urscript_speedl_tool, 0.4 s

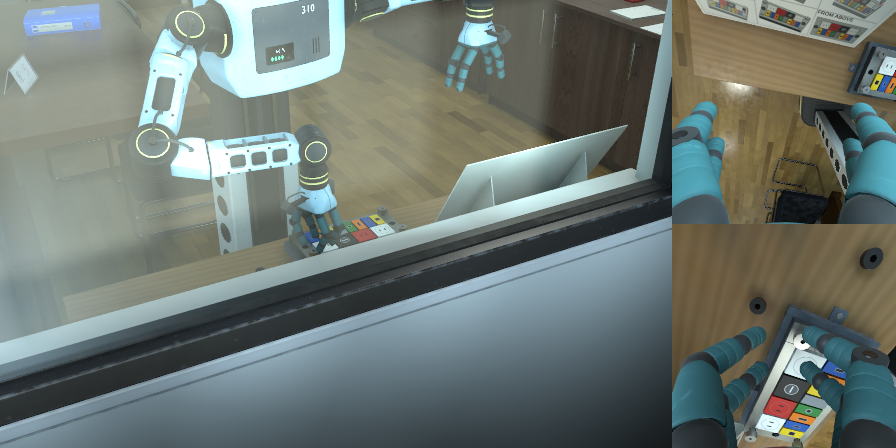R -63 868 1414, 1 100 0, -74 1 67, 30, tips 19 -23 131, 19 23 131, -19 23 131, -19 -23 131. L 303 628 1722, 0 100 0, -81 0 -59, 112, tips 19 66 131, 19 -66 131, -19 -66 131, -19 66 131. Base. Camera 966, -1 51 86, 100 3 0

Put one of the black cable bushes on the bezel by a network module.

speedl(in_tool([0.017, -0.102, 0.043, 0.07, -0.07, 1.73]), a=5) # right
rq_move(186) # right
set_thumb([0.000, 0.000, 0.000]) # right
set_index([0.000, 0.000, 0.000]) # right
set_middle([0.000, 0.000, 0.000]) # right
set_ring([0.000, 0.000, 0.000]) # right
speedl(in_tool([0.000, 0.000, 0.000, 0.00, 0.00, 0.00]), a=5) # left
rq_move(0) # left
set_thumb([0.000, 0.000, 0.000]) # left
set_index([0.000, 0.000, 0.000]) # left
set_middle([0.000, 0.000, 0.000]) # left
set_ring([0.000, 0.000, 0.000]) # left
set_base([0.000, 0.000, 0.000])
